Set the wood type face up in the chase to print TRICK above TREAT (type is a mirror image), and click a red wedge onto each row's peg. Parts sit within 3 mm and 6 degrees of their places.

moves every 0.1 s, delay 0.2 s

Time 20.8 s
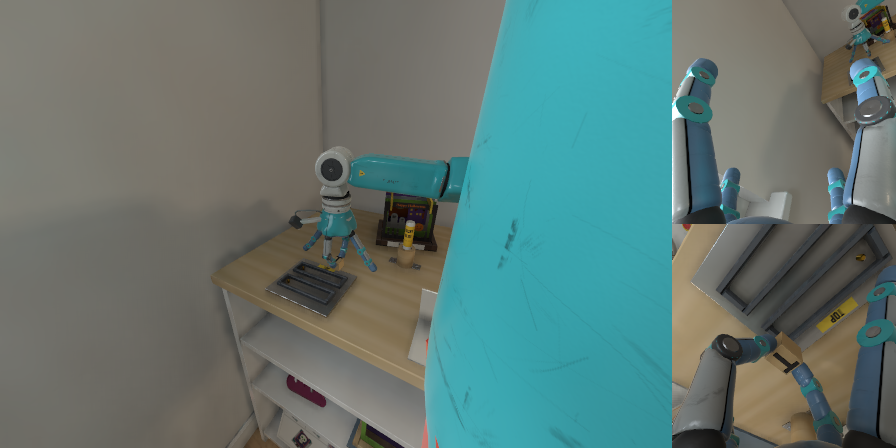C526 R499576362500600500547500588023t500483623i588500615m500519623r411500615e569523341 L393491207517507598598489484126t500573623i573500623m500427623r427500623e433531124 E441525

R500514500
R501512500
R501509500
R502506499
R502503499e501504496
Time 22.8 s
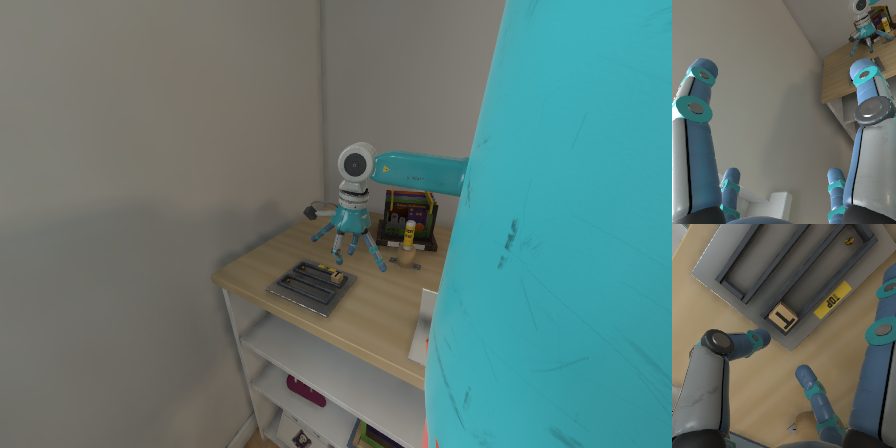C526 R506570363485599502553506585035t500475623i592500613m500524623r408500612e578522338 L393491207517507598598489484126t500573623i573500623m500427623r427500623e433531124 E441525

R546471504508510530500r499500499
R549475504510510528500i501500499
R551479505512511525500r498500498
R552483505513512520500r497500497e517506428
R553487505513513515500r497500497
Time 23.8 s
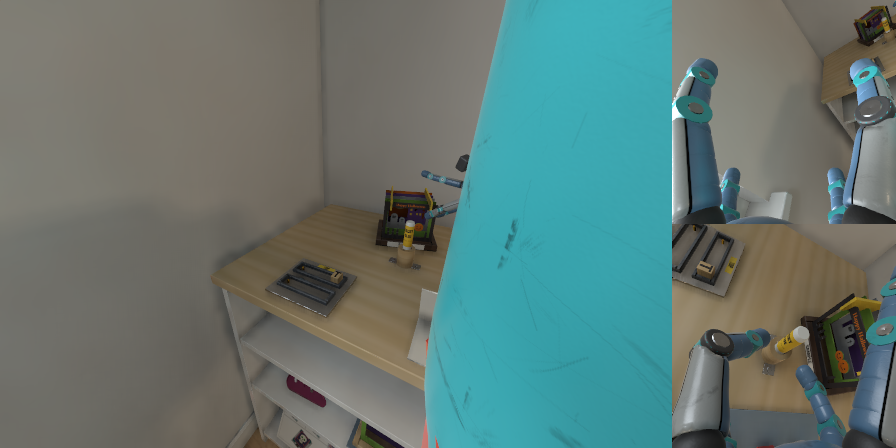C526 R558548370438558553573519565035t500475623i595500610m500524623r407500611e615520277 L393491207517507598598489484126t500573623i573500623m500427623r427500623e433531124 E441525

R550508506492514484500e498503500
R550512507487514483500e503497513
R549516507482513483500e509489524
R547520507477512484500e513482536
R545523507473511485500e512479544
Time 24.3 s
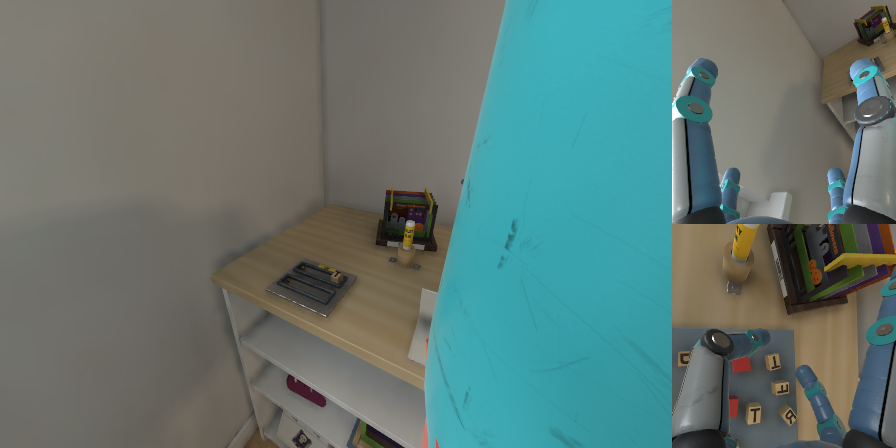C526 R586553374470578556590504543035t500475623i595500610m500524623r407500611e616519273 L393491207517507598598489484126t500573623i573500623m500427623r427500623e433531124 E441525

R542525507472510488500e506481548
R539526507474510491500e500486548
R534524506478509494500e495492542
R528521504483507497500
R519518503489505499500
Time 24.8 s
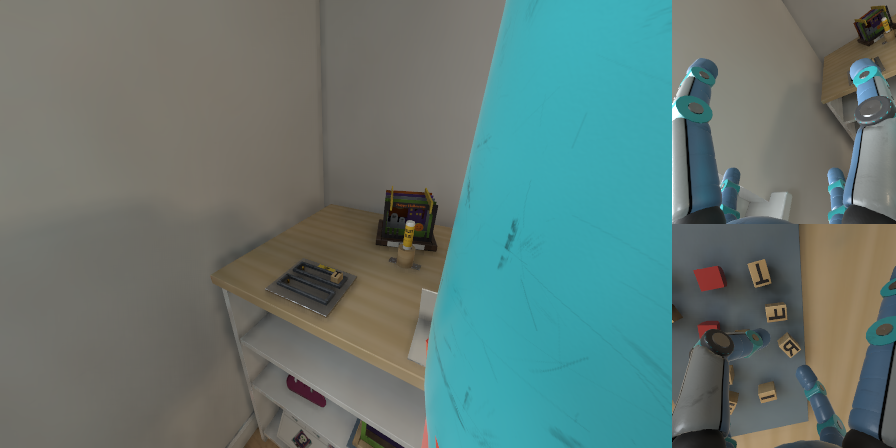C526 R609568377497599515597499525035t500475623i595500610m500524623r407500611e620510295 L393491207517507598598489484126t500573623i573500623m500427623r427500623e433530124 E441525

R510515501493504499500
R504508500
R501502500
hold
hold
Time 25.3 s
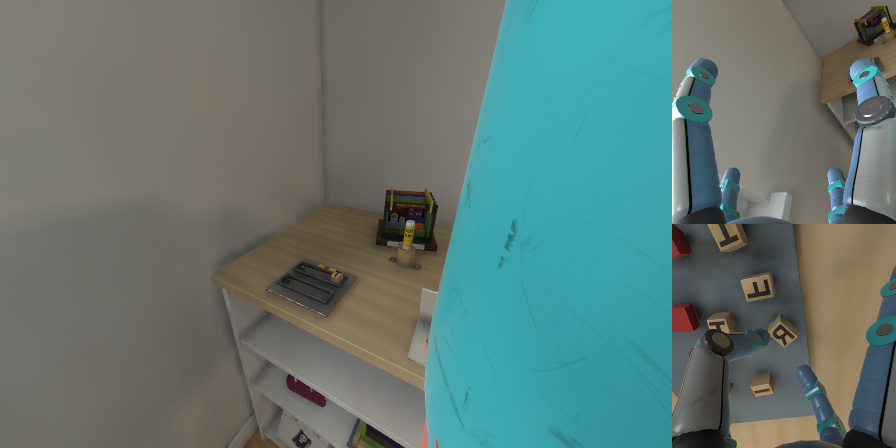C526 R617576378500600500598500517035t500475623i595500610m500524623r407500611e616509307 L393491207517507598598489484126t500573623i573500623m500427623r427500623e433531124 E441525

R499506500
R499514499
R499518499
R499517500
R500514500500499500500
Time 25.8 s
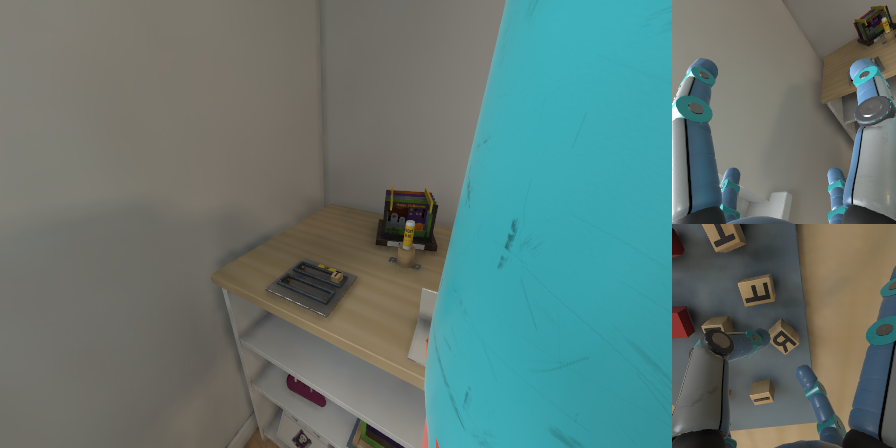C526 R616580377500600500598500517035t500475623i595500610m500524623r407500611e615511307 L393491207517507598598489484126t500573623i573500623m500427623r427500623e433531124 E441525

R500510500
R500505500
R500501500
hold
hold
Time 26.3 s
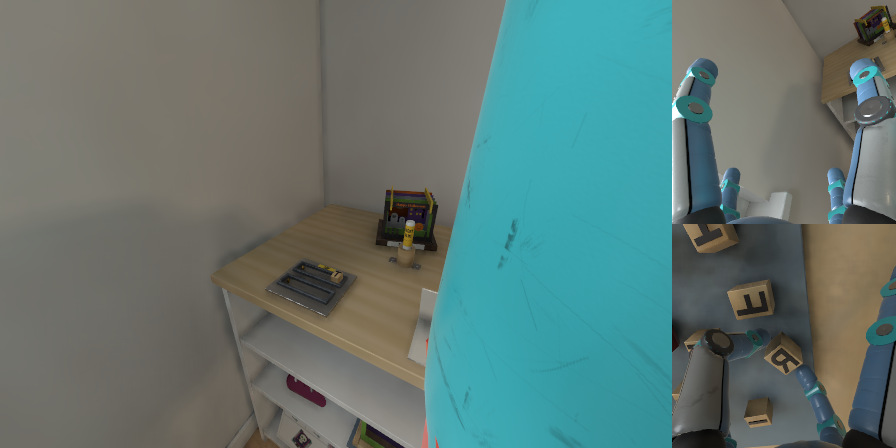C526 R616586378500600500598500518035t500475623i595500610m500524623r407500611e613514308 L393491207517507598598489484126t500573623i573500623m500427623r427500623e433531124 E441525

Rt500505500m500495500r497500497
hold
Rt500505500m500495500
Rt500505500m500495500
Rt500505500m500495500
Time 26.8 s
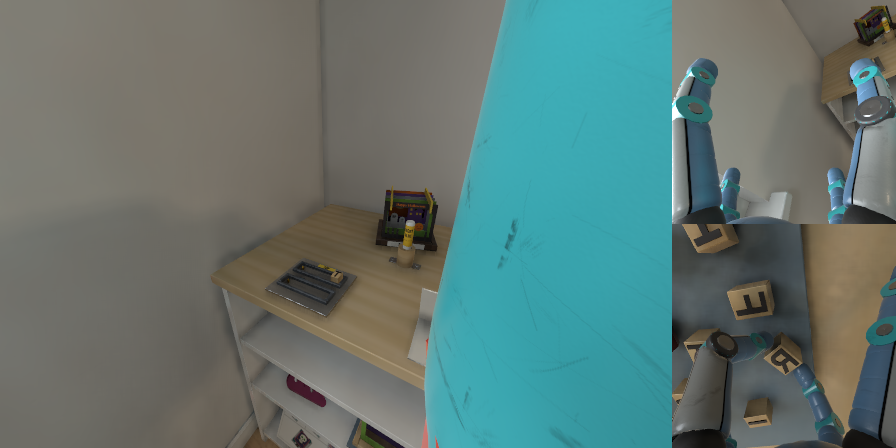C526 R616586378500600500598500518028t500480623i595500610m500521623r407500611e613514308 L393491207517507598598489484126t500573623i573500623m500427623r427500623e433531124 E441525

Rm500494500
Rt500503498i501500499m500495497r498500498
Ri499500501r499500499
R500493500i498500501r500500499
R499481499500501500500i498500501m500496498r500500499e504495496
R494471496502505501500e508494488
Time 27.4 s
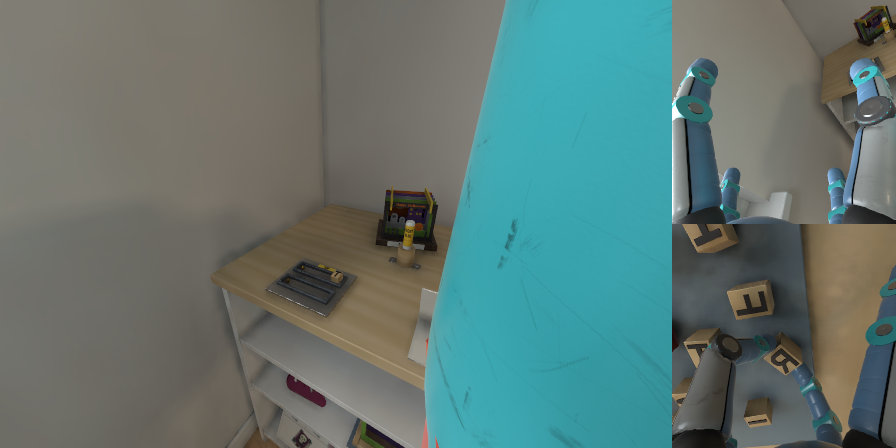C526 R616586377500600500598500518022t500482623i594500611m500518623r408500612e613514308 L393491207517507598598489484126t500573623i573500623m500427623r427500623e433531124 E441525

R485466490504513501500i496500503r498500499
R476465484506519502500
R469466480509522504500
R465468477510523507500e503510461 L500499500
R464470476510523510500r501500500e497515462
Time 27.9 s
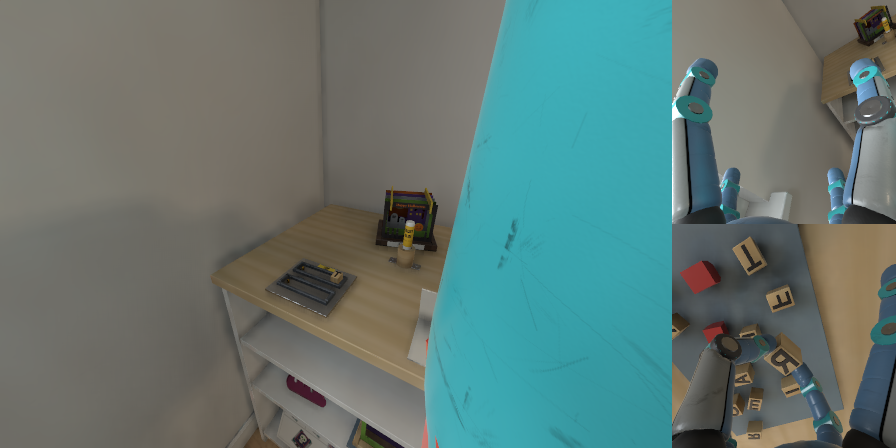C526 R608570373498600508600502498022t500482623i589500614m500518623r409500613e618511300 L393491207517507598598489484126t500573623i573500623m500427623r427500623e433531124 E441525

R461473477508522512500e494517466
R459476478506522514500m500496499r502500501e490519473
R456479481503522516500r502500502
R454482483500521518500
R452486486497520518500
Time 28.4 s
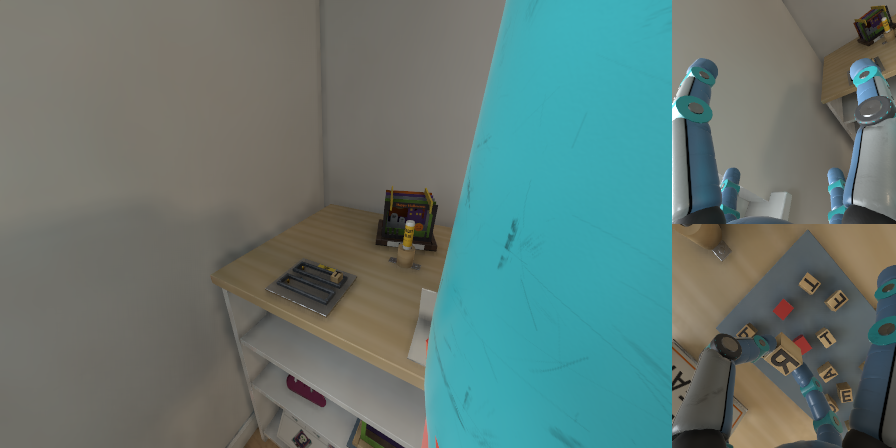C526 R587555360485595526588525459023t500482623i588500615m500518623r410500613e617518281 L393491207517507598598489484126t500573623i573500623m500427623r427500623e433531124 E441525

R451489488493520517500
R449492491489519515500r499500499
R448496494486519513500e484516525
R447499497484519510500e493504533
R448502499483520506500r501500500e495498541
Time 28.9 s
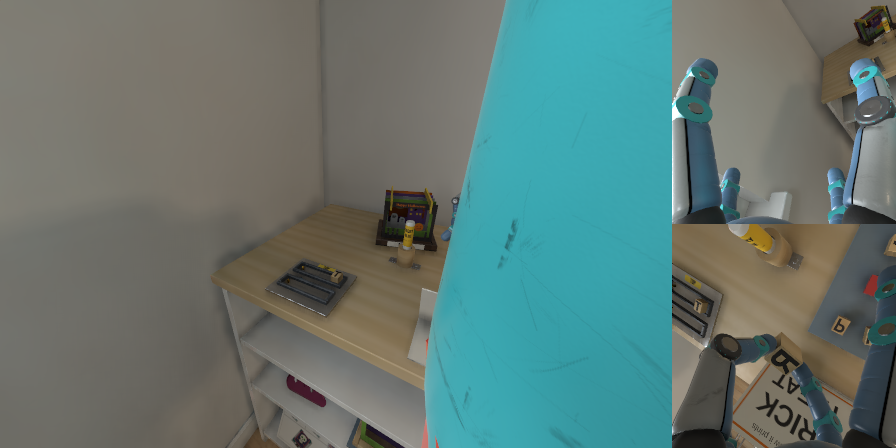C526 R560549353467591524556540427023t500482623i588500615m500518623r411500615e608529281 L393491207516507598598489484126t500573623i573500623m500427623r427500623e433531124 E441525

R448506502483520502500e491497548
R448509505484521499500e484498553
R450512507485522495500e481493557
R451516509487522493500e473493557
R453519512490523491500e466494553
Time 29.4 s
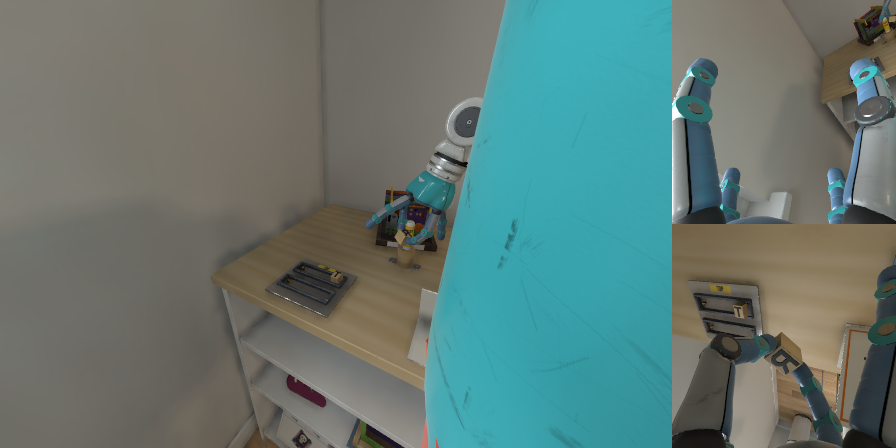C526 R532553353468594509522516404023t500482623i588500615m500518623r412500615e602530304 L393491207516507598598489484126t500573623i573500623m500427623r427500623e433531124 E441525

R455522514492523489500e459495548
R458524515494523489500e455496541
R460525516496523489500e453497535
R464523514497521490500e453501525
R469520512498518492500e460501517
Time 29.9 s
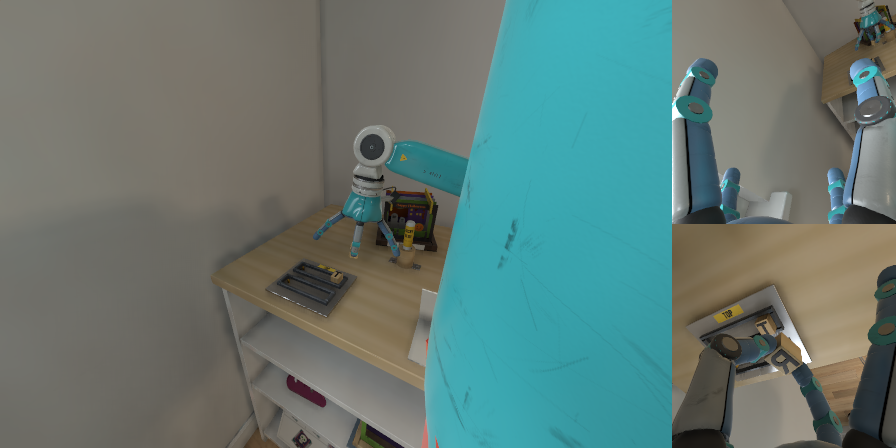C526 R508566360488599502481499402023t500482623i588500615m500518623r412500615e582527331 L393491207516507598598489484126t500573623i573500623m500427623r427500623e433531124 E441525

R477519508499514495500e471500511
R487516505500511497500
R494511502500507499500
R498505500
hold
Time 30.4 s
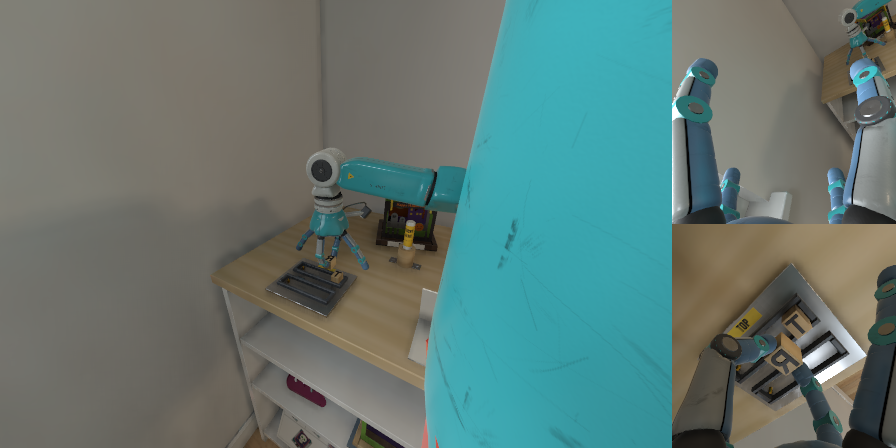C526 R495576365500600500455500411023t500482623i588500615m500518623r412500615e563527340 L393491207516507598598489484126t500573623i573500623m500427623r427500623e433531124 E441525

hold
hold
R501502501
R501506502500500501500
R501511501
R501513500
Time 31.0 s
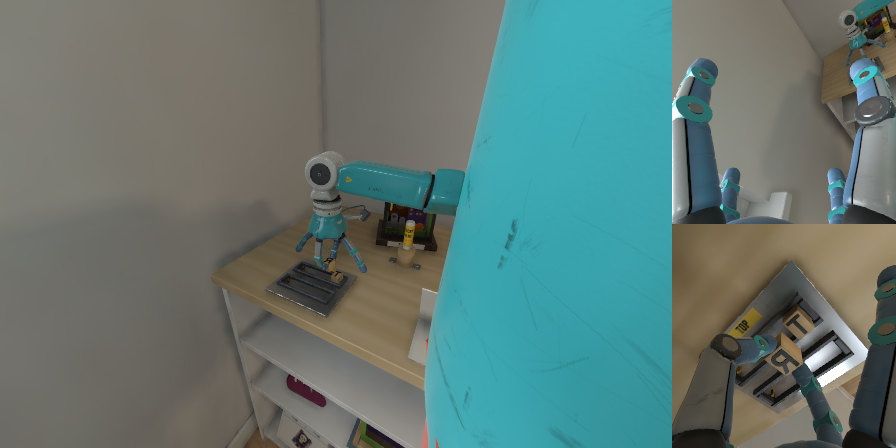C526 R495578365500600500454500411023t500482623i588500615m500518623r412500615e562528339 L393491207517507598598489484126t500573623i573500623m500427623r427500623e433531124 E441525

R501511500
R501509499
R501506499
R502503499
R502501499
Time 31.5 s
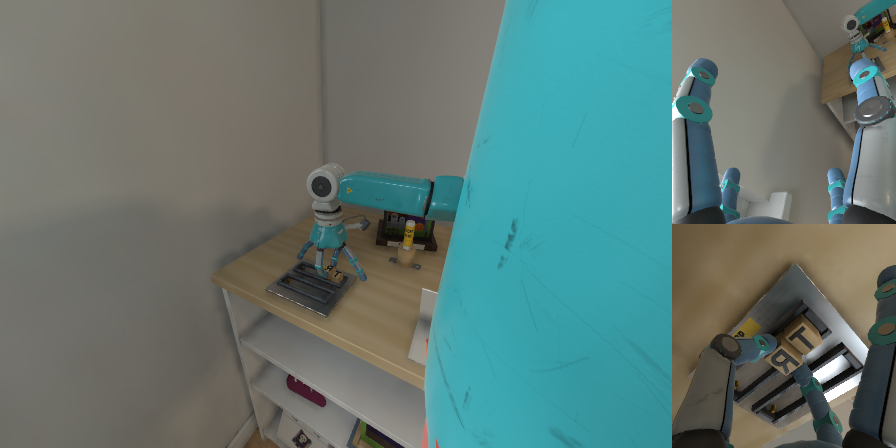C526 R495584365499600500454500411023t500482623i588500615m500518623r412500615e562530338 L393491207517507598598489484126t500573623i573500623m500427623r427500623e433531124 E441525

hold
R501499499
hold
hold
hold
Rt500501500m500498499
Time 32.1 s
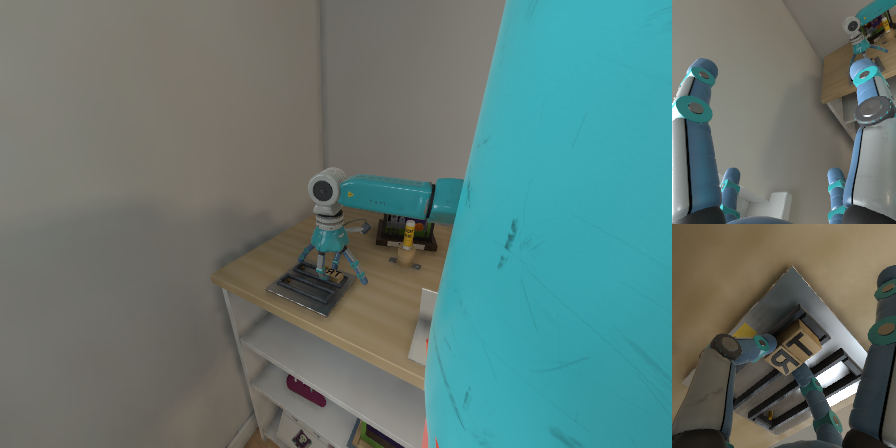C526 R496585365499600500454500411023t500482623i588500615m500518623r412500615e562530337 L393491207517507598598489484126t500573623i573500623m500427623r427500623e433531124 E441525

Rt500499500m500499500
Rt500498500m500502500
R500496500t500497500m500503500
R501486500t500496500m500504500
R504474500500498502500t500496500i502500498m500505500r498500499
R515468499502492508500t500497500i505500496r495500496
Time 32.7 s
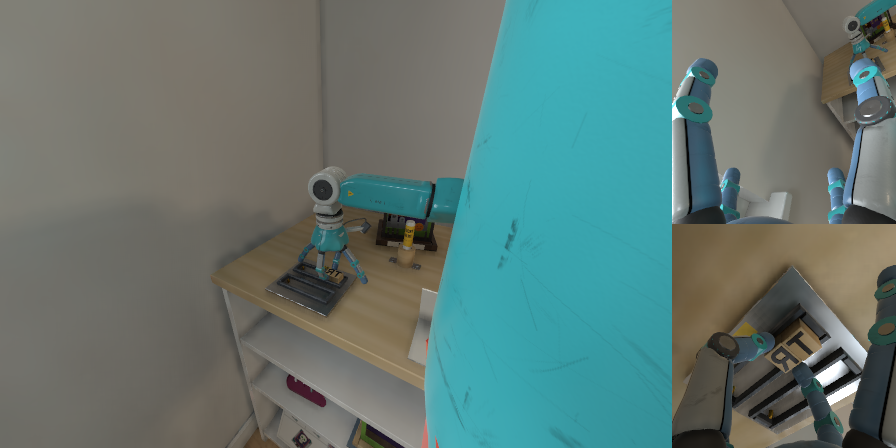C526 R495584365499600500454500411027t500479623i588500615m500520623r412500615e562530337 L393491207517507598598489484126t500573623i573500623m500427623r427500623e433531124 E441525

R527466499505487516500i506500495r494500496
R539469498508483523500t500499500i505500496r495500496e571486473
R545472497512482528500i504500497r496500497
R547476497516483529500
R549479498520484527500i502500499
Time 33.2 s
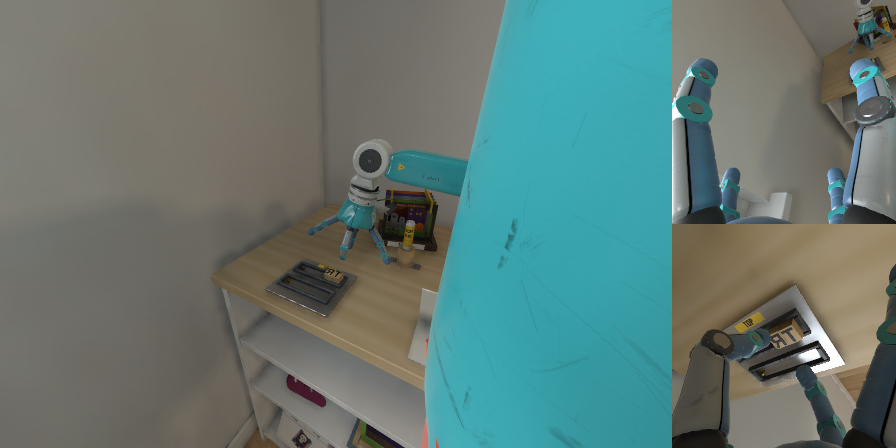C526 R508568365472596506473498404035t500476623i594500610m500525623r406500610e583524333 L393491207517507598598489484126t500573623i573500623m500427623r427500623e433531124 E441525

R551483498525486523500
R553487498528488519500
R555490499530490511500e528486434
R555493499531493503500e517488441
R555496499530495494500e509492448
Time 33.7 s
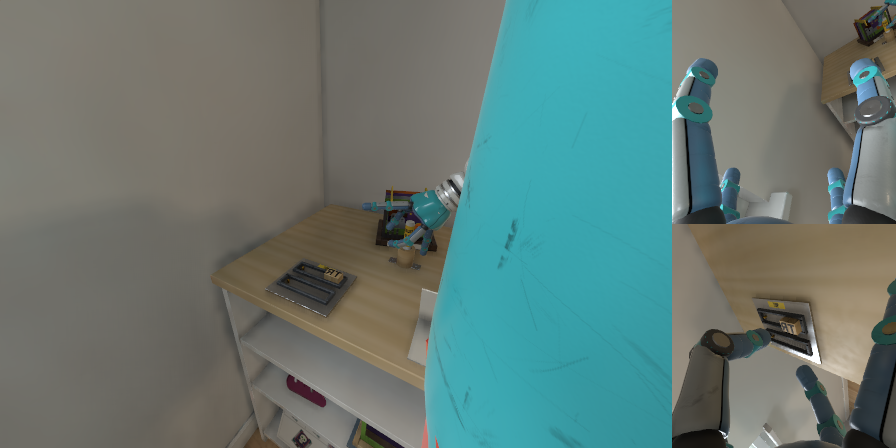C526 R534558365432567528494534406036t500475623i596500608m500525623r404500609e615516299 L393491207517507598598489484126t500573623i573500623m500427623r427500623e433531124 E441525

R554499498526496485500e499502453
R552501498520495477500e494508462
R551503498514494471500e492509474
R550507500506492467500e493509489
R549510500498491465500e493510503
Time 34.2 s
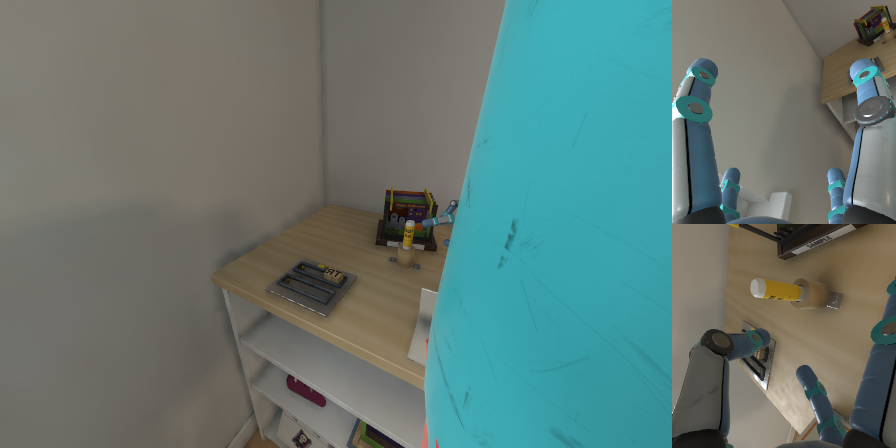C526 R563556365443564552518571432036t500475623i596500609m500525623r404500609e619514272 L393491207517507598598489484126t500573623i573500623m500427623r427500623e433531124 E441525

R547513501490490466500e498507518
R545515501485488469500e502502529
R542517502480486473500e508490539
R541519502478485477500
R536519502479485484500
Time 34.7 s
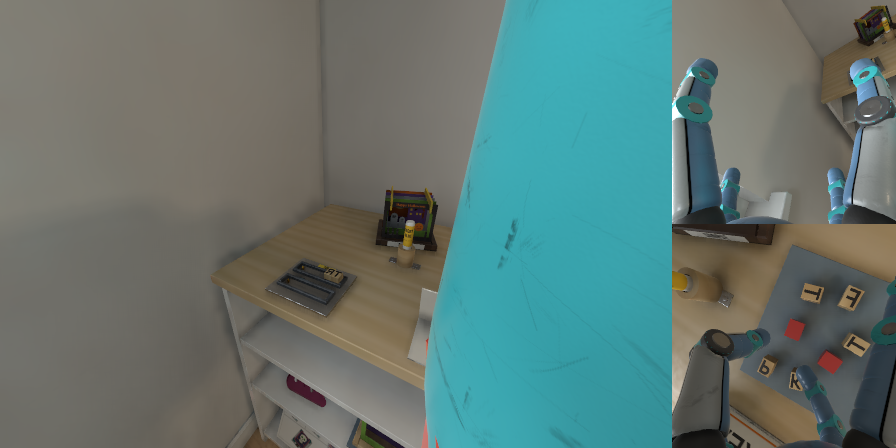C526 R589564365481592534567537436036t500475623i596500609m500525623r404500609e617517275 L393491207517507598598489484126t500573623i573500623m500427623r427500623e433531124 E441525

R531518501483487490500
R520516500488490495500
R511513500493493497500
R505508500497496499500
hold
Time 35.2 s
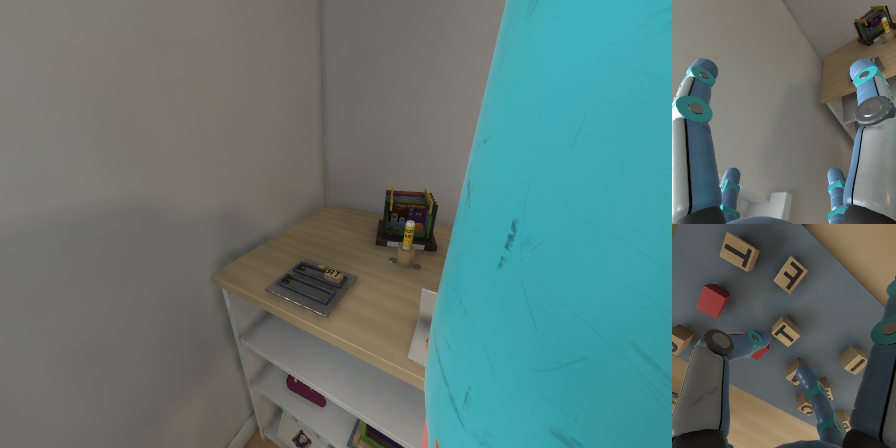C526 R606575365499600501586502448036t500475623i596500609m500525623r404500609e620509294 L393491207517507598598489484126t500573623i573500623m500427623r427500623e433531124 E441525

R500499500500500500500
hold
R499500500
R498506500500499500500
R497512500500498499500
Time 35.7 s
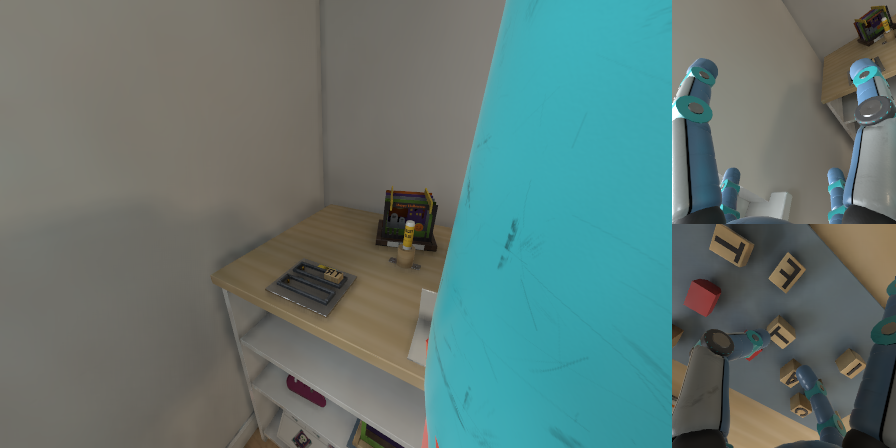C526 R606576365500600500587500450036t500475623i596500609m500525623r404500609e620509296 L393491207517507598598489484126t500573623i573500623m500427623r427500623e433531124 E441525

R498515500
R499516499
R500514499
R500510500
R500504500
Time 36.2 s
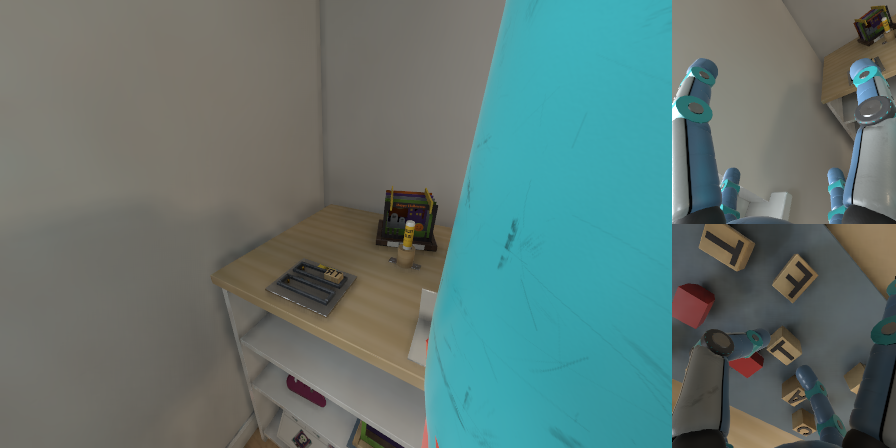C526 R605584365500600500588499452036t500475623i596500609m500525623r404500609e618512297 L393491207517507598598489484126t500573623i573500623m500427623r427500623e433531124 E441525

R500501500
hold
hold
Rt500504500m500495500
Rt500505500
Rt500505500m500494500
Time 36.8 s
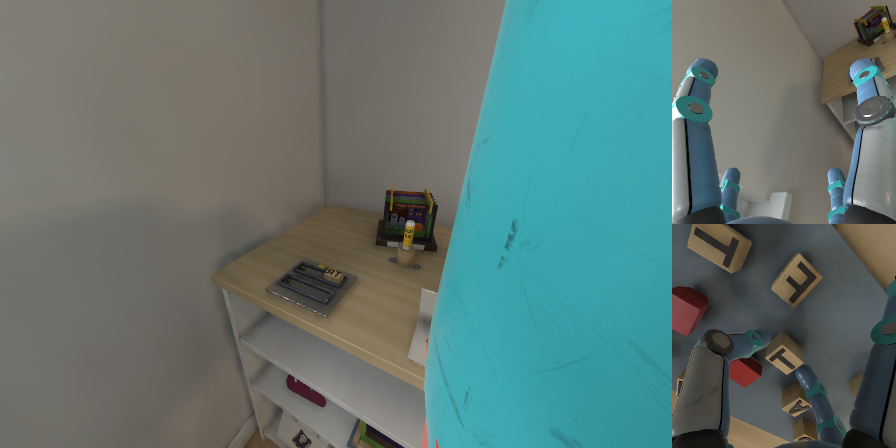C526 R605586365500600500588500452036t500476623i596500609m500525623r404500609e618513297 L393491207517507598598489484126t500573623i573500623m500427623r427500623e433531124 E441525

Rt500505500m500494500
Rt500505500m500494500
Rm500496500
Rt500503498i499500501m500495497r501500501
Ri498500502r502500502
R500497500i497500503m500495497r503500503
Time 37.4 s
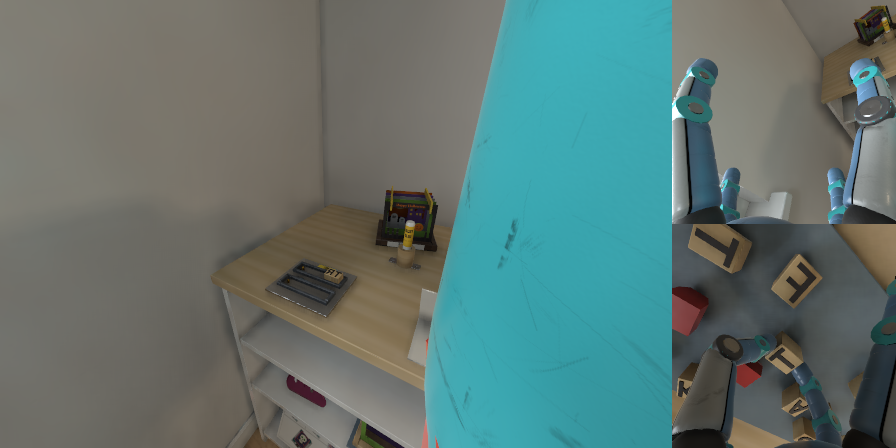C526 R605586365500600500588500452023t500482624i596500609m500519624r404500609e618513297 L393491207517507598598489484126t500573623i573500623m500427623r427500623e433531124 E441525

R499486500i497500503e502498498
R496474500501502500500
R486468498502508501500
R475465497504513502500i499500501r502500501
R465467495505517504500
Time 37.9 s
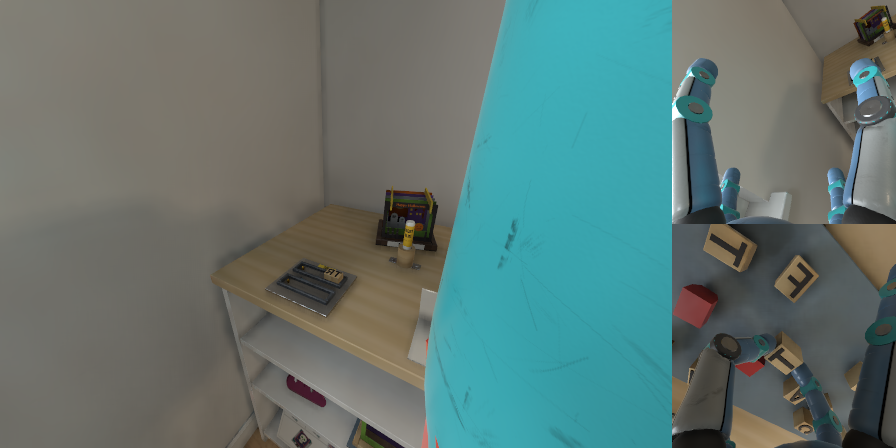C526 R605580365501600500587500451022t500482623i593500612m500518623r407500611e619511296 L393491207517507598598489484126t500573623i573500623m500427623r427500623e433531124 E441525

R457470494505519505500
R453474494505519507500r503500502e493515495
R452478494504518508500e489519498
R451482493502518509500
R449485494500519510500
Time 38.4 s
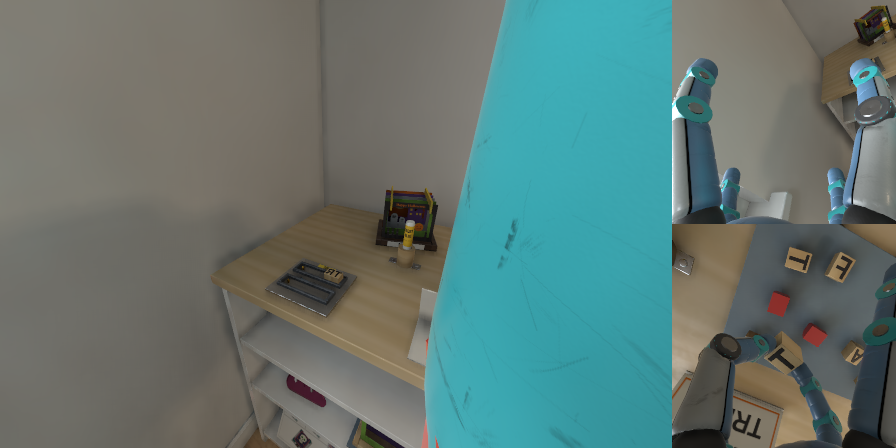C526 R585564362494599510568511427022t500482623i591500613m500518623r409500613e619513292 L393491207516507598598489484126t500573623i573500623m500427623r427500623e433531124 E441525

R448488494498519510500
R447491494496518509500
R447494494494518507500e479517525
R447497494492518505500e485504533
R447500494491518503500e485498539
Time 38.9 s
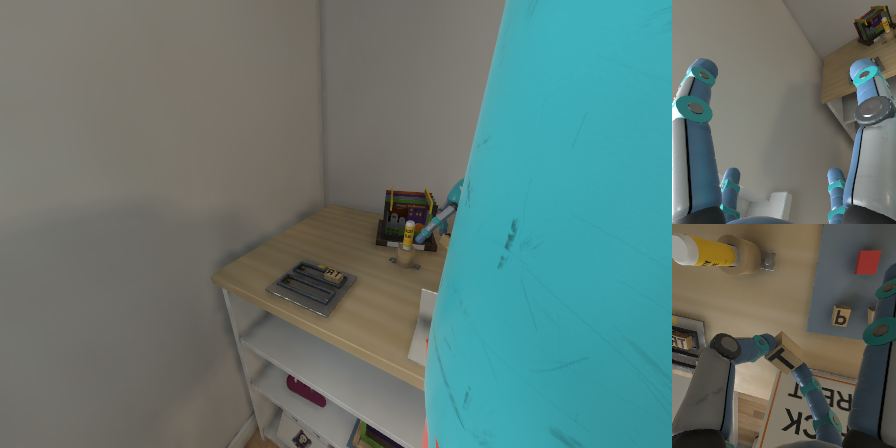C526 R557557358481597513537519409022t500482623i591500613m500518623r411500614e610524297 L393491207516507598598489484126t500573623i573500623m500427623r427500623e433531124 E441525

R447503494491518500500e480497543
R447506495492518498500e473498545
R448509495493519496500e469495546
R449513494494519494500e462497543
R450517494495519493500e456500538
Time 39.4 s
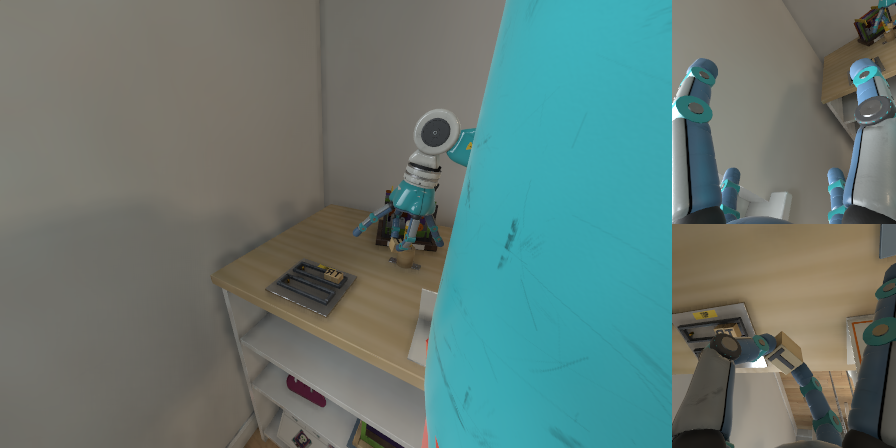C526 R528558354482598504504505400022t500482623i592500613m500518623r411500614e598525318 L393491207516507598598489484126t500573623i573500623m500427623r427500623e433531124 E441525

R452519495496519493500e453503531
R456521495498518493500e453507523
R462520495499516495500e457509514
R468518495499514496500e465506509
R479516497500511497500e476504504
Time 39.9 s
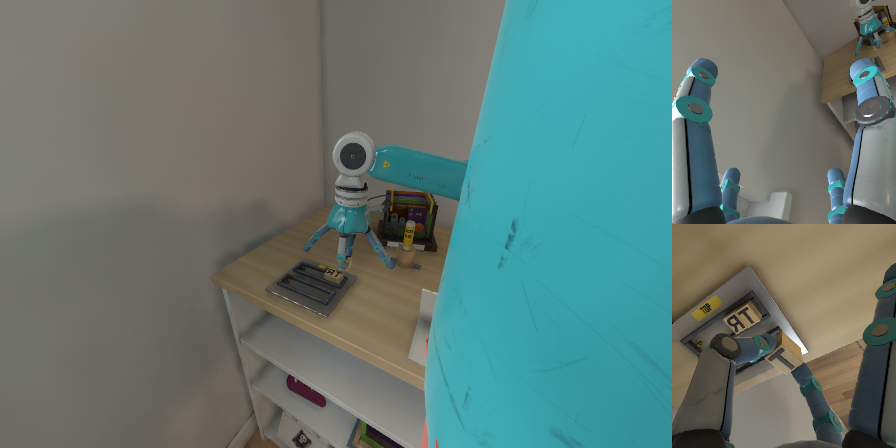C526 R502568351495600500470498405022t500482623i592500613m500518623r411500614e575525337 L393491207516507598598489484126t500573623i573500623m500427623r427500623e433531124 E441525

R489515498500507499500
R496508499500504500500
hold
R501499499
hold
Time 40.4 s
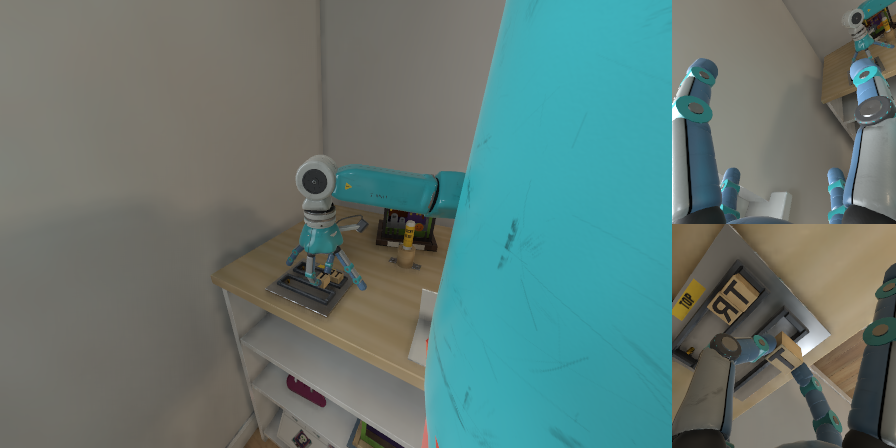C526 R492577349500600499454499411022t500482623i592500613m500518623r411500614e563528338 L393491207516507598598489484126t500573623i573500623m500427623r427500623e433531124 E441525

hold
hold
R501504500500499500500
R501510500501498500500
R500513500
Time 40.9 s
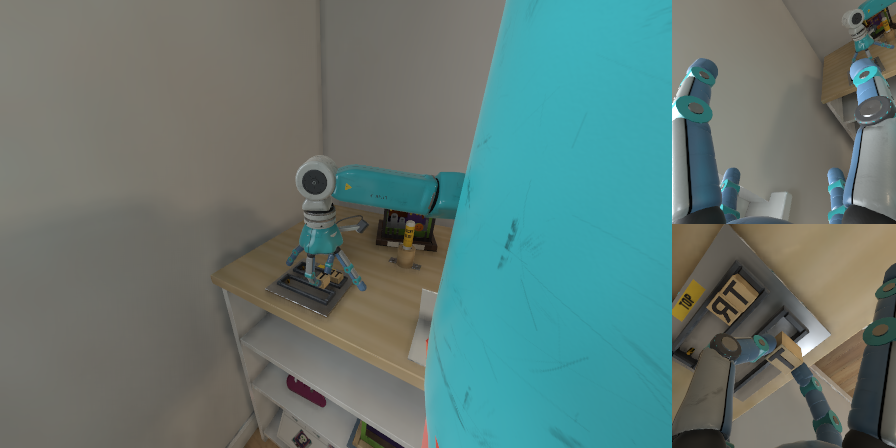C526 R492577349500600500454500411022t500482623i592500613m500518623r411500614e563528338 L393491207517507598598489484126t500573623i573500623m500427623r427500623e433531124 E441525

R500513500
R500511500
R501509499
R501506499
R502503499
